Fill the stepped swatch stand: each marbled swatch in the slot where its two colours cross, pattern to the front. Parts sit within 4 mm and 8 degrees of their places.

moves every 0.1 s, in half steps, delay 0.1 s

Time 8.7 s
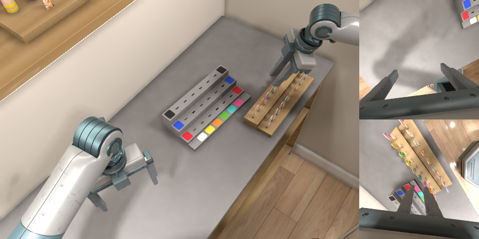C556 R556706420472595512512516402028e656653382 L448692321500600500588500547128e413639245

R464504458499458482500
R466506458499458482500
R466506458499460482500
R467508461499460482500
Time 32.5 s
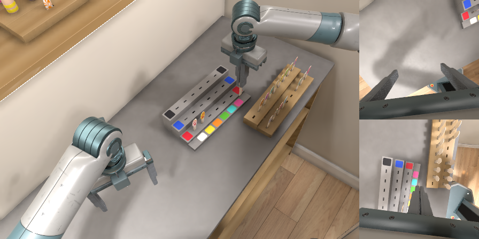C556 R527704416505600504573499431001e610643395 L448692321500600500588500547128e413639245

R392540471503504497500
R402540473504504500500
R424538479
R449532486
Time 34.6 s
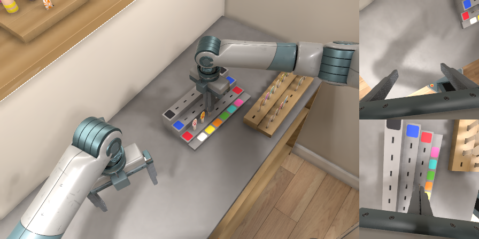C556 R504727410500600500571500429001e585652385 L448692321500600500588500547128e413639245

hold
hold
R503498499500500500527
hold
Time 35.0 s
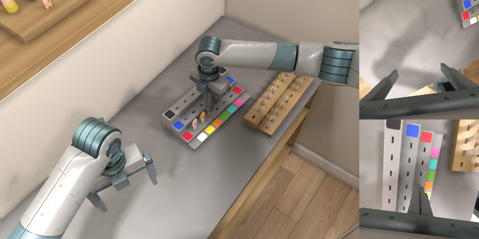C556 R503727410500600500571500429001e585652385 L448692321500600500588500547128e413639245

hold
hold
R503494499
R503476499
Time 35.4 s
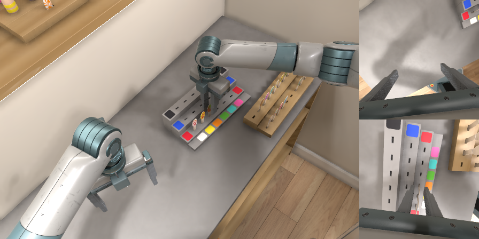C556 R503727410500600500571500429028e585652385 L448692321500600500588500547128e413639245

R504454500
R515442507
R529446513
R559456529
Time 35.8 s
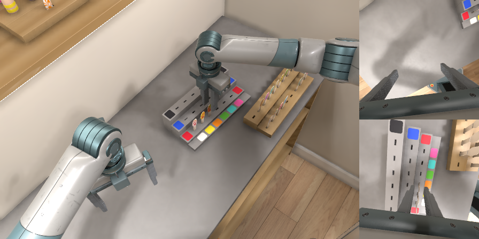C556 R504721410500600500571500429028e586650387 L448692321500600500588500547128e413639245

R584466542500498500500e572480530
R607476555500496500500
R614482558
R618486560498496499500
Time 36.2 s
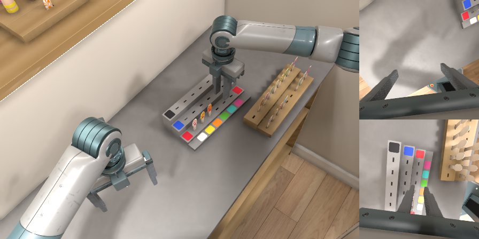C556 R516715417500600500572500430028e598647392 L448692321500600500588500547128e413639245

R618486560498494499500
R618488560
R618490560500494500500
R618492560500494500500
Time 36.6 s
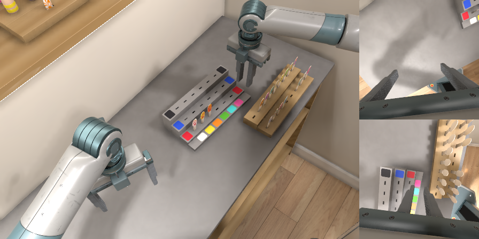C556 R537712428500600500574500432028e615645395 L448692321500600500588500547128e413639245

R620492561
R618494560500496500500
R617496562500496500500
R610500557500496500500
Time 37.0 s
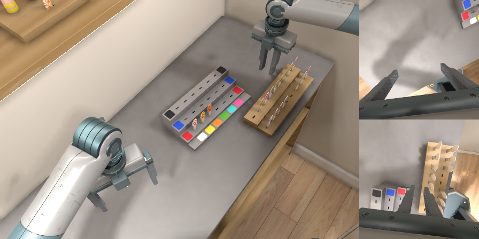C556 R557711439500600500576500435028e631642395 L448692321500600500588500547128e413639245

R601502553500496500500
R582508542
R561512530
R535510516
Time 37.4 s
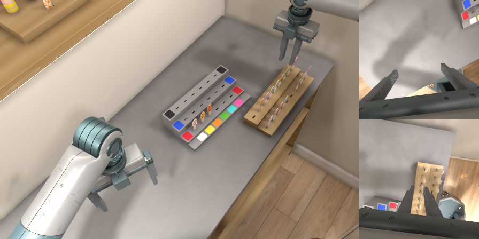C556 R575712448500600499577500436028e641639395 L448692321500600500588500547128e413639245

hold
R503498499
hold
hold
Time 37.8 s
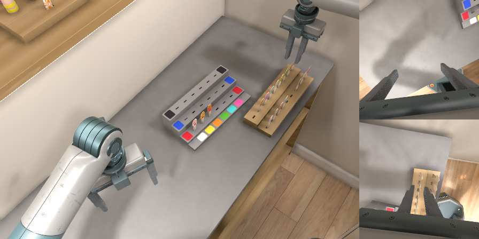C556 R580714451500600499577500437028e643639394 L448692321500600500588500547128e413639245

hold
hold
R501520498
R499542497
R499556497
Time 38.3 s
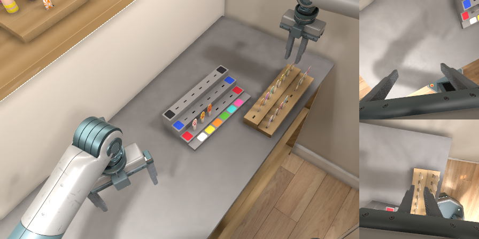C556 R580714451500600500577500437028e643639394 L448692321500600500588500547128e413639245

R501548498
R503530499
hold
hold
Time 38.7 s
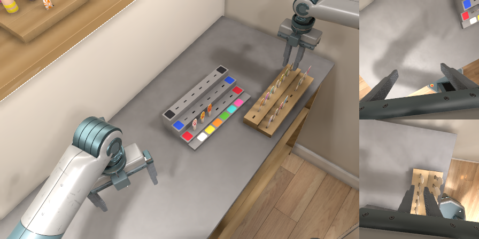C556 R580723450500600499577499437028e641643393 L448692321500600500588500547128e413639245

hold
hold
R501498498
R501498498500500500472
hold
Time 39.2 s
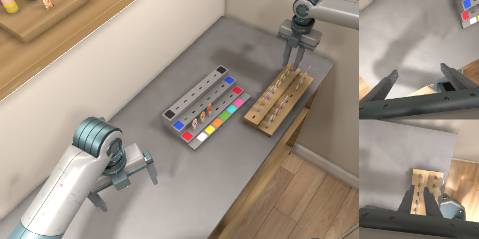C556 R580723451500600500577500437028e641643393 L448692321500600500588500547128e413639245

hold
hold
R501486498
R501466498e503480508
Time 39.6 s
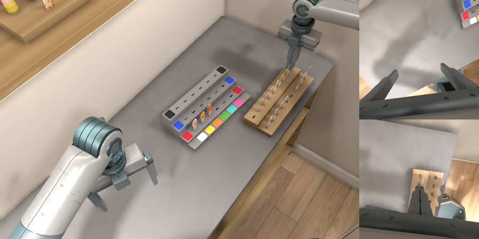C556 R580724450500600499577499437001e641643393 L448692321500600500588500547128e413639245

R501434498
R501406498
R501394498
R499396497
